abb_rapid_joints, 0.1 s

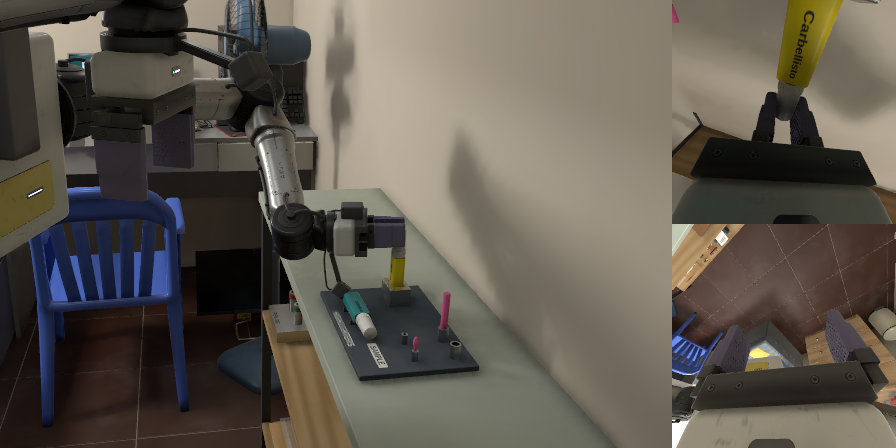R joints 131 52 -101 119 -57 97 -113, 388 -225 1196, 0 0 -100, 0 -100 0, 94. L joints 85 59 -121 118 -32 -77 -59, 569 322 956, 99 13 5, -14 99 0, 21. Torso joints 291. Base. Camera 653 -808 1377, -15 93 -34, 98 18 4
T_ROB_R: MoveAbsJ [131.4,51.7,-101.3,118.8,-57.5,96.9,-113.5], vmax, fine, tool0;
T_ROB_R: g_MoveTo 94.0;
T_ROB_L: MoveAbsJ [85.1,58.7,-120.8,118.1,-31.7,-76.9,-59.3], vmax, fine, tool0;
T_ROB_L: g_MoveTo 20.5;
Set_torso [290.8];
Set_base [0.0,0.0,0.0];

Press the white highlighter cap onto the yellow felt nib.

T_ROB_R: MoveAbsJ [131.4,51.8,-101.3,118.9,-57.5,96.9,-113.5], vmax, fine, tool0;
T_ROB_L: MoveAbsJ [84.6,58.6,-120.9,118.0,-32.0,-77.2,-59.1], vmax, fine, tool0;
T_ROB_L: g_MoveTo 35.5;
Set_base [0.0,0.1,0.0];
